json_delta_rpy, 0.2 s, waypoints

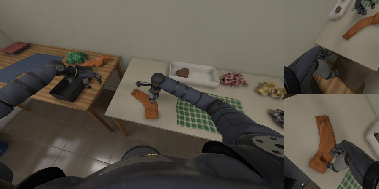R 448 -123 893, -47 4 -88, 88 -9 -47, 27, tips 15 26 124, 21 68 126, 4 68 126, -13 68 122, -28 70 109. L 586 249 975, -1 0 -100, -59 81 0, 50, tips 15 -14 125, 21 -79 125, 4 -79 125, -13 -80 122, -27 -82 109. Base. Head -8 55. Camera 122 -10 1467, 57 -8 -82, -14 -99 0

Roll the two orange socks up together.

{"right": {"position": {"x": -11.0, "y": 1.5, "z": -0.1}, "rotation": {"roll": -0.7, "pitch": -6.9, "yaw": -0.5}, "grip": 0.32, "thumb": {"thumb_x": 0.0, "thumb_y": -3.3, "thumb_z": 0.0}, "index": {"index_x": 0.0, "index_y": 1.7, "index_z": 0.0}, "middle": {"middle_x": 0.0, "middle_y": 2.6, "middle_z": 0.0}, "ring": {"ring_x": 0.0, "ring_y": 1.6, "ring_z": 0.0}, "little": {"little_x": 0.0, "little_y": 3.0, "little_z": 0.0}}, "left": {"position": {"x": 0.0, "y": -0.1, "z": 0.0}, "thumb": {"thumb_x": 0.1, "thumb_y": 0.1, "thumb_z": 0.0}, "index": {"index_x": 0.1, "index_y": -0.3, "index_z": 0.0}, "middle": {"middle_x": 0.1, "middle_y": -0.1, "middle_z": 0.0}, "ring": {"ring_x": 0.0, "ring_y": -0.2, "ring_z": 0.0}, "little": {"little_x": 0.0, "little_y": -0.2, "little_z": 0.0}}}
